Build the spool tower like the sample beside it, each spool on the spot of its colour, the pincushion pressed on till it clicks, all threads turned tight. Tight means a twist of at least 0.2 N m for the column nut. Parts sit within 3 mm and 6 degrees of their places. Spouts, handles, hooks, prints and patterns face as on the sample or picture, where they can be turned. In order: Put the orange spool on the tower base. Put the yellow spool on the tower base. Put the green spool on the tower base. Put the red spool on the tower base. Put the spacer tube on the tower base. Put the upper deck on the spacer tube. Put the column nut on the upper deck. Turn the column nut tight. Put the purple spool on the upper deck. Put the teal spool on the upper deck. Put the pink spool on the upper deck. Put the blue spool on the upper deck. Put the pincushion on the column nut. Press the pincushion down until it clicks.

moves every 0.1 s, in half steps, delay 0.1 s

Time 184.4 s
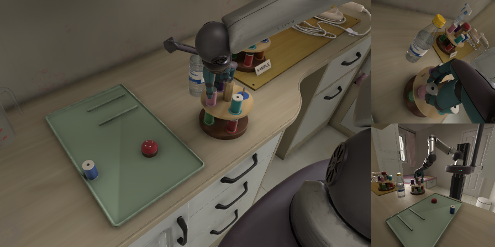C547 R519623395500600500530500595021t514527624i524563626m506564625r490543556l478542551e584521353

R497470497t500499500i500501500m500501500e509486488
R489446490t500498500i500503500m500503500e503470480
R473428480t500495500i500508500m500506500r500500501l500500501e491458478
R444448462t500491500i500512500m500510500r500499502l500499504e465470498
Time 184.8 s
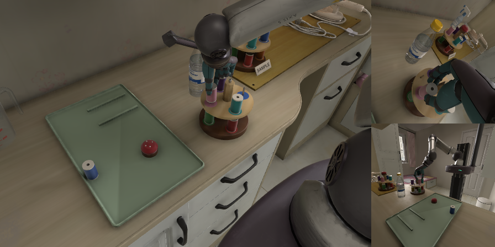C547 R518618395500600500530500595026t514525625i524565626m506567625r490543556l478542551e585519351

R413482447t500493500m500508500r500498506l500499503e433494526
R394514435t500496500i500505499r500499504l501498505e408518547
R385530430m500501500l500500503e390532555
R386536428t501500500r500498503l500500503e384538553
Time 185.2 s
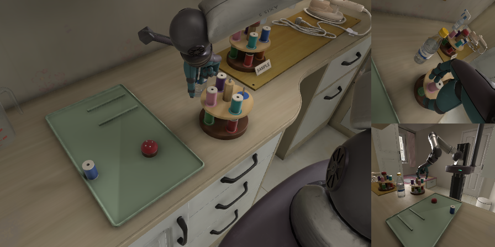C547 R505615387500600500530500595044t514517625i524576625m506576625r490541561l478540556e577516353

R385538425r500498504l500500502e378546548
R385536425
R385536425r500500502
R384536427r500501501l501500501
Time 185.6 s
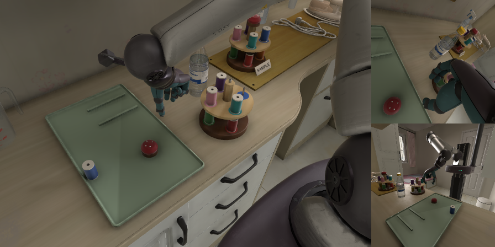C547 R486621375500600500530500595044t515517625i524576625m506576625r490539565l478540558e557523361

R384538427r500501501e368552511
R386538428e369558503
R386538428l500499501e371556493
R386536428e372554483
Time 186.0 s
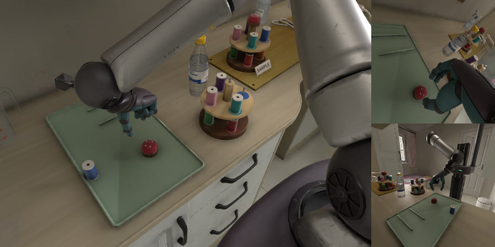C547 R468627364500600500530500595044t515517625i524576625m506576625r490540566l479540559e536531363

R386536428e377558476
R392534430
R402532436
R423526450
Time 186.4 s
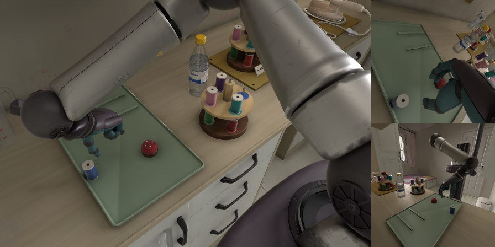C547 R449633353500600500530500595044t515517625i524576625m506576625r490540566l479539560e516540360

R445518465
R471510481
hold
hold
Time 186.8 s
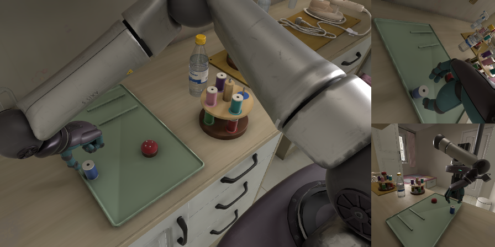C547 R440636347500600500530500595044t515517625i524576625m506576625r490540566l479539560e504545355

R503498499
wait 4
R504498501
hold
hold
R504508501
R504518501
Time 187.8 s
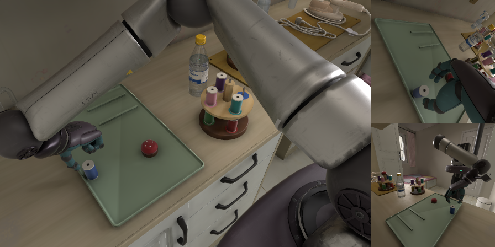C547 R440636347500600500530500595044t515517625i524576625m506576625r490540566l479539560e504545355

R506536502
R504548501t500506500i500495500m500494500
R504548501t500512500i500489500m500488500
R502540501t500512500i500489500m500488500
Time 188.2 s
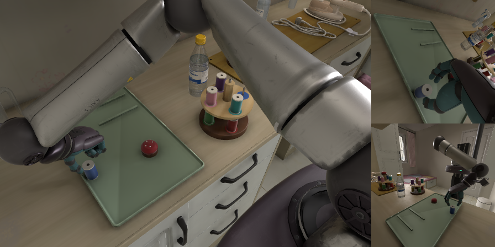C547 R440642347500600500530500595038t515520625i524574625m506573625r490540566l479539560e503547355

R502524501t500510500i500489500m500493500
Rt500504499i500499500m500498499r500500499
Rt501508497i499499499m500498498r500500497l500501498
Rt502512496i499497498m500496498l501500497
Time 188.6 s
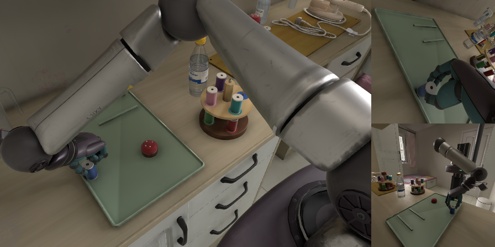C547 R440646347500600500530500595022t515528625i524566626m506564625r490540566l479539560e502550355

Rr500500497l501501497
Ri499494499m500495499r500500497l501501497
R504492500r500500497
R506478502r500500497l500500498
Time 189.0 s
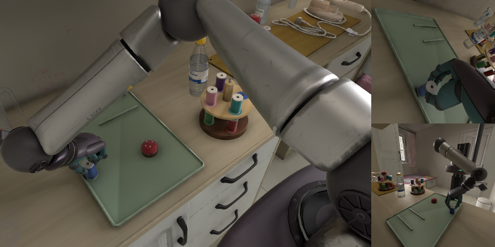C547 R440646347500600500530500595020t515530624i524566625m507564625r490540562l479540556e502550355

R522460510i499494498r500500497l500500498e529480515
R547444524e551460523
R577438539r500501497l500501498e581448534
R602438553e605438539
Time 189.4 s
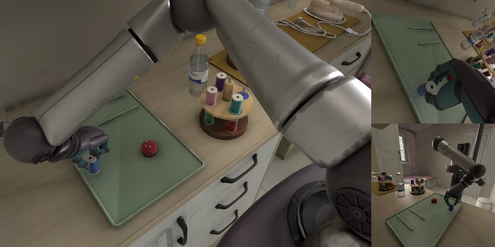C547 R444640350500600500530500595020t515530624i523566625m507564625r490540559l479540553e506547357

R616442560
R622444562r499501499l500501498
R623444565
R624444563e636434508
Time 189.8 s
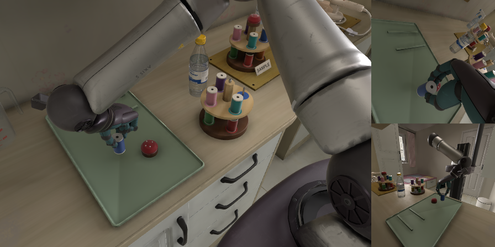C547 R462631359499600500530500595020t515530624i523566625m507564625r490541557l478542551e523537362

R624446563t500510497r500502499e639438498
R624446563e641440488
R621446564e641442477
R621444564
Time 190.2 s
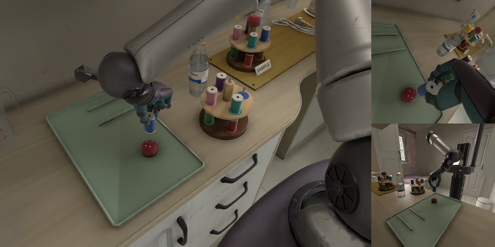C547 R481622370500600500530500595020t515530624i523566625m507564625r490543556l478542550e546526363

R621444564
R624446563
R624446563e628450432
R624446563e623458426
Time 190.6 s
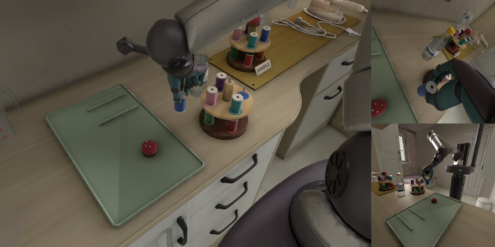C547 R501614380500600500530500595020t515530624i523566625m507564625r490543556l478542550e568517356

R622444562e615464421
R622444562e603466417
R622446562e593470415
R621444564e583476415
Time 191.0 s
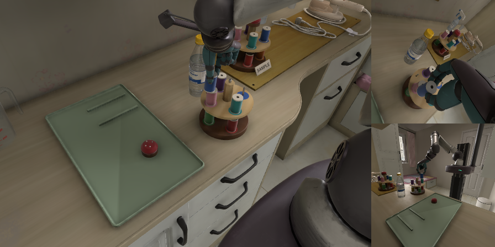C547 R520605390500600500530500595020t515530624i523566625m507564625r490543556l478542550e587510344

R618458561e574488427
R611482558e563504444
R591524547e549524478
R561566531e533542510
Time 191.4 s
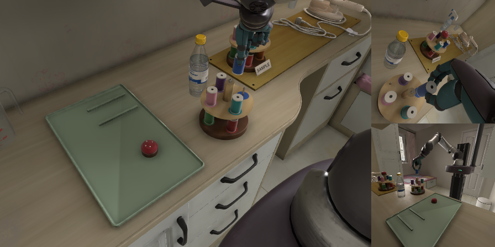C547 R539599400500600500530500595020t515530624i523566625m507564625r490543556l478542550e599508332

R532586516e518550532
R511580504e510546536
R503556499
hold
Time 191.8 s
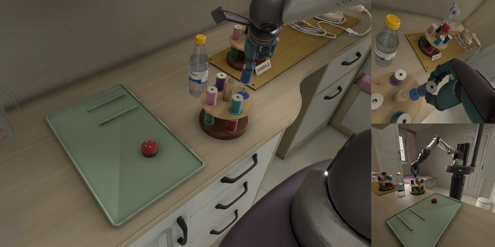C547 R545612404500600500530500595020t515530624i523566625m507564625r490543556l478542550e604515334

hold
hold
R501500498
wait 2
R501504498
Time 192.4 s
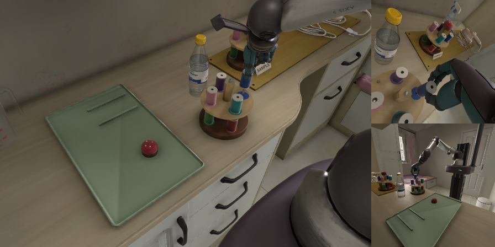C547 R545614404500600500530500595020t515530624i523566625m507564625r490543556l478542550e604517336

R501508498
R501514498
R501518498
R501526498
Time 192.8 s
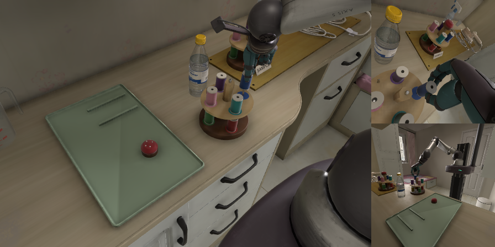C547 R545616404500600500530500595020t515530624i523566625m507564625r490543556l478542550e604517337

R499534497t502510498m499495498
R499536497
R497534497
hold
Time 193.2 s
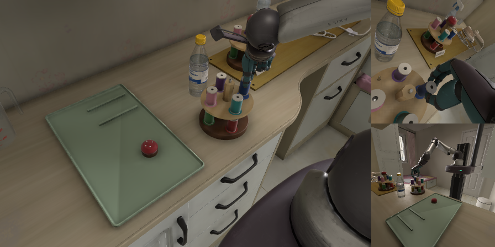C547 R545621404500600500530500595020t516529624i523566625m506563625r490543556l478542550e604520339

hold
R501502498t500509498
Rm500496499
Ri500495499m500497499
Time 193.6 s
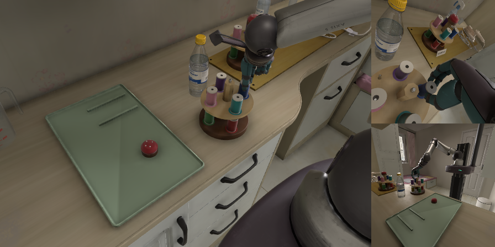C547 R545623404500600500530500595020t516529624i523566625m506563624r490543556l478542550e603522341

Rt500508498
Ri500496499
Rt500506498m500498499
R500500496t500505499
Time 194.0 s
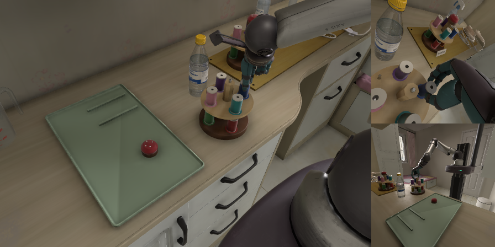C547 R545623404500600500530500595021t515529624i524566625m506563625r490543556l478542550e603522341

Ri499497500m500499500r500500501l500500501
Rt500508498i499496499m500497499
R499500497t500511497i499495499m500496499
Rt500509498m500496499
Rr500500499
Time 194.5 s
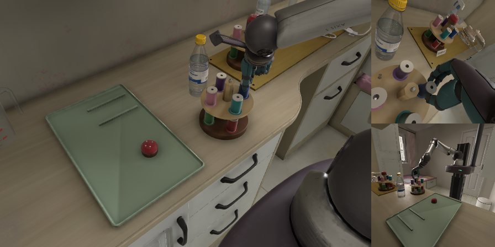C547 R545623403500600500530500595020t515529624i524566625m506563625r490543557l478542551e603522341

Rt501507498m500497499
Rt500504499i500498499m500498499
R499498497t500501500i500501500m500500499r500500501
R499490497t500498500i500502500m500502500e506500496
R499478497t500496500i500504500m500504500
R492454493t500493500i500507500m500509501r500499502l500499501
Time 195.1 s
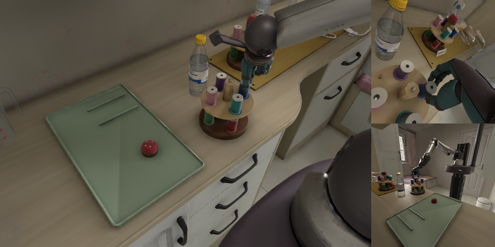C547 R545623403500600500530500595023t515528624i524567625m506564624r490543557l478542551e603522341

R479426488t500493500r500498504l501497503
R450418473t500489500i500510500m500512500r500500504l500499503e475446480
R418432457t501486500i500513500m500514500r500499505l501499506e457456501
R391464443r500499505e441478532
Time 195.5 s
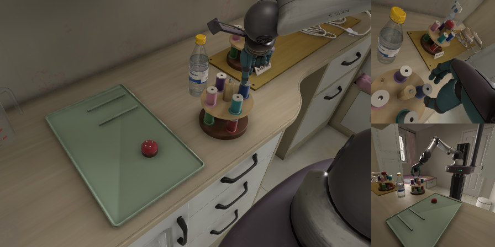C547 R542614402500600500530500595040t514520624i524575625m506574625r490542560l478540554e602516337

R379496436l501499504e426498556
R375522435t500497500e413514572
R376536433r500500501e404528580
R376542433e394536580
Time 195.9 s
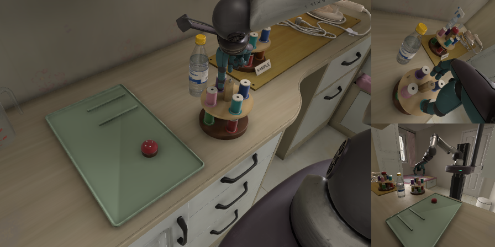C547 R524611393500600500530500595062t515508624i524585625m506585625r490541565l479539559e591514344

R376544433e384542577
R378546433e376548571
R377548435e370552563
R379552436e365558554
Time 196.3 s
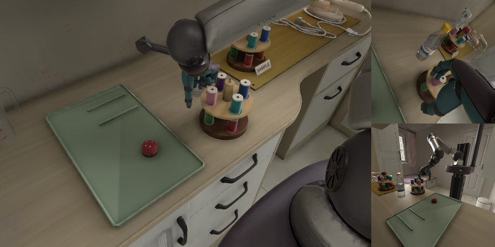C547 R504618382500600500530500595063t515508624i524585625m506585625r490541566l479539559e574520357

R382560437e364566546
R394570441
R410584450
R435584463
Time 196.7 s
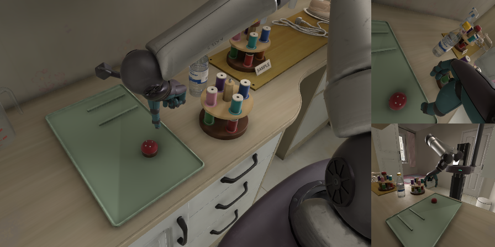C547 R485627373500600500530500595063t515508624i524585625m506585625r490541566l479539559e552530365

R462572477
R483550489
hold
hold
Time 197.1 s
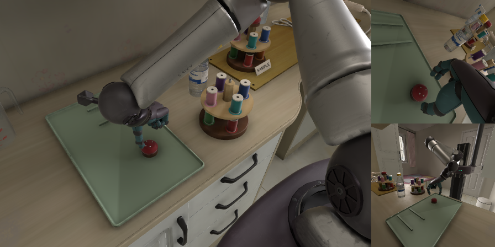C547 R476640368500600500530500595063t515508624i524585625m506585625r490541566l479539559e539540367

hold
hold
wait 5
R503510499e503512503
R504524500e498526506
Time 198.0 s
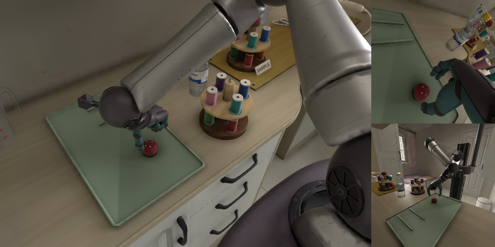C547 R476641368500600500530500595063t515508624i524585625m506585625r490541566l479539559e538541367

R504546500
R504560500t500507500i500493500m500494500
R503560499t500513500i500487500m500488500
R503550499i500487500m501488500
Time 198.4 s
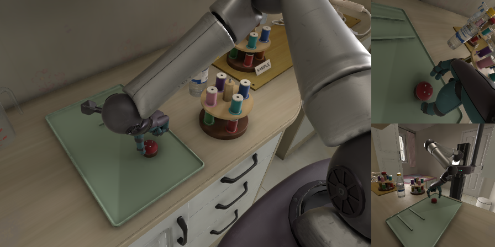C547 R476647368500600500530500595061t515509624i524584625m506584625r490541566l479539559e538545368

R503530499t500501500i500500501m501500500
Rt500504499i499499500m500499499
R501506498t501508499i499497499r500500498l500500498
Rt501509499i499495499m500495499r500500497
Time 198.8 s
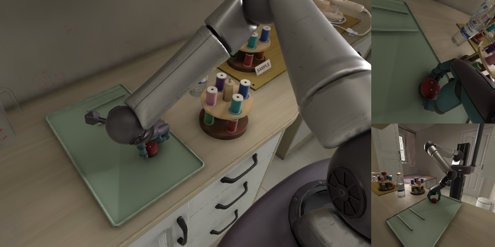C547 R476653368500600500530500595045t515517624i524577626m507577625r490541566l479539559e536549369

Rt501509499i500494499m500495499l501500497
Rt501510498i500493499m500494499r500500497
R503492499t501512498r500500497l501501498
R503476499t501513498i499492499m500494499l500500498
